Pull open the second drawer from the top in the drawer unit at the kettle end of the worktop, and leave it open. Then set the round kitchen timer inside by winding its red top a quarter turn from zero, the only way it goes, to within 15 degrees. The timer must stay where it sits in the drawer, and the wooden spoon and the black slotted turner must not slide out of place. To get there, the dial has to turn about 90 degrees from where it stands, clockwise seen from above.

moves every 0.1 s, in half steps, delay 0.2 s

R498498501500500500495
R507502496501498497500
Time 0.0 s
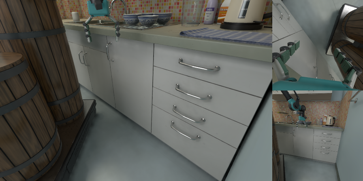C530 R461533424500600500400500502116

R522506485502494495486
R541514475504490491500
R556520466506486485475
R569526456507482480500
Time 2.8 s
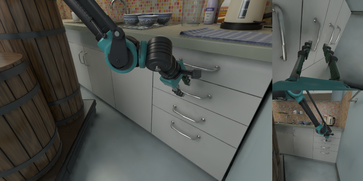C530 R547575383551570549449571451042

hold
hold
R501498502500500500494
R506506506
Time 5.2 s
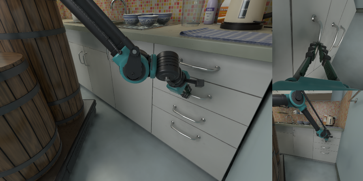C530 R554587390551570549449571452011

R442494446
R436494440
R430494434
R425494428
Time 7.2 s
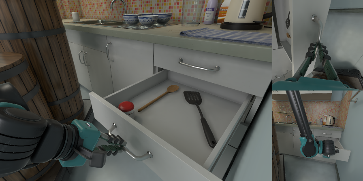C530 R481587320551570549449571451011

R485494486
hold
hold
hold
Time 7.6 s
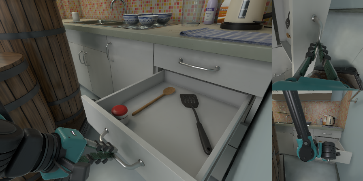C530 R478587316551571549449571451013

hold
hold
hold
hold
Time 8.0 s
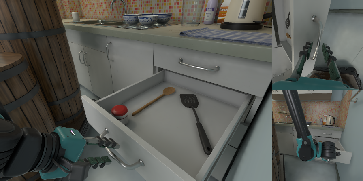C530 R478586316551571549449571451036

hold
R489480493
R480462486498498501500
R479444487491490505500
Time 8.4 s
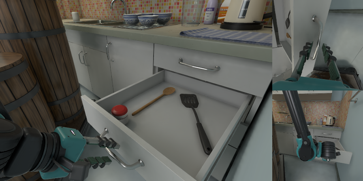C530 R477585315551571549449571451036

R485434494482480508505
R493430511475476509500
R499432526475476509514
R507440540476476511500
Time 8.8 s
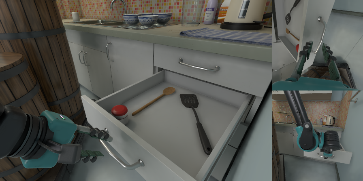C530 R474573314541579546453562437036

R511450549476476511524
R513458559475476509500
R513464564475476509516
R512472567475476509500
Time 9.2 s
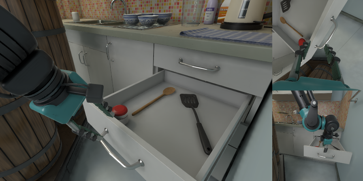C530 R476562324527589537461545420060

R512480567475476509513
R512484569477476508500
R510490570477476508500
R508496571476476511500
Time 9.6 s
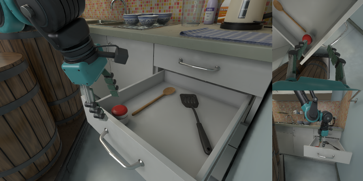C530 R479558338514596524474527407078

R509504569476476511500
R506510563478478510500
R504514555481482506500
R504518539485486506500
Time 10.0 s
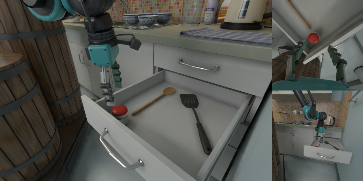C530 R481559353504600508490508401078

R501518522490488503500
R499510510495494503500
R498500504498498501500
hold
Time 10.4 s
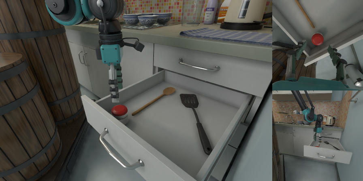C530 R481562358500600500498500400078

hold
hold
hold
R499498498
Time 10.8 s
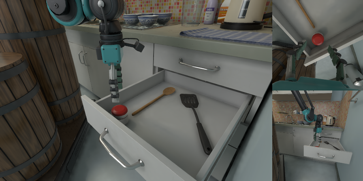C530 R481562358500600500499500400078

hold
hold
R498498501
hold
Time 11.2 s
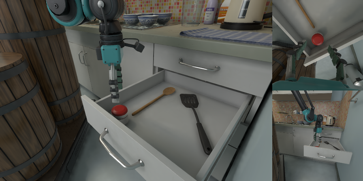C530 R482562358500600500499500400078

hold
R498506501500478500496
R498516501500452500500
R498526501500424500500
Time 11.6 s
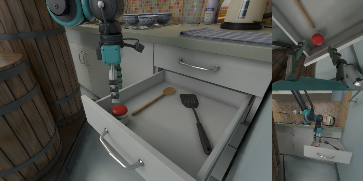C530 R481563358500600500505500400078

R498534501500402500500
R498538501500394500500
R498538501500394500500
R498534501500402500500
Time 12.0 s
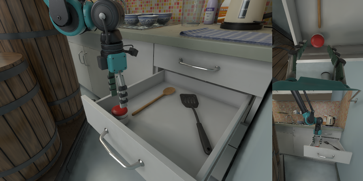C530 R481571358500600500565500424074

R498528501500414500500
R500524500500430500500
R499518498500444500500
R497514499500460500500
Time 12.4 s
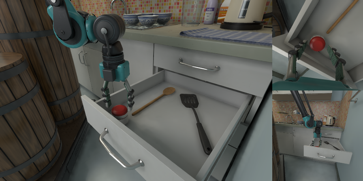C530 R481578358500600500598500479074

R498512501500474500471
R499508503
hold
hold
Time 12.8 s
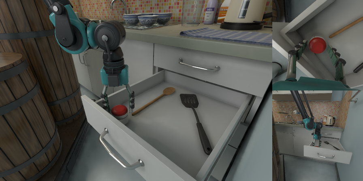C530 R481581358500600500600500500074

hold
hold
hold
hold
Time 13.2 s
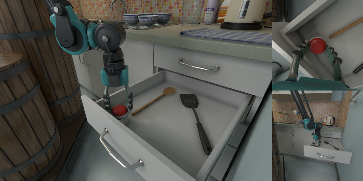C530 R481581358500600500600500500061

R500506500
R500512500500502500500
R500514500500522500500
R500514500500546500500
